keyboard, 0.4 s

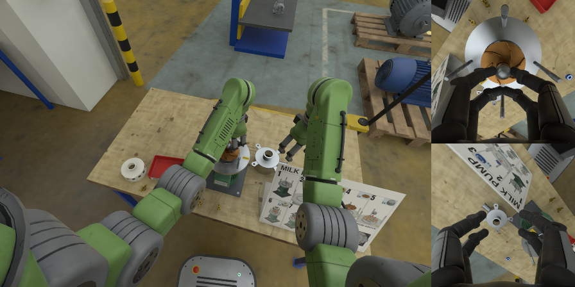R 274 593 371, 0 100 0, -88 0 -48, 54, tips 18 -35 147, 18 35 147, -18 35 146, -18 -35 147. L 64 652 442, -1 100 0, -47 0 88, 19, tips 19 17 146, 18 -18 146, -18 -6 141, -18 6 141. Base. Head 6 56. Camera 1658, 0 83 56, 100 0 0

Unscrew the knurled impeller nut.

L> a13 w8 q50 x15
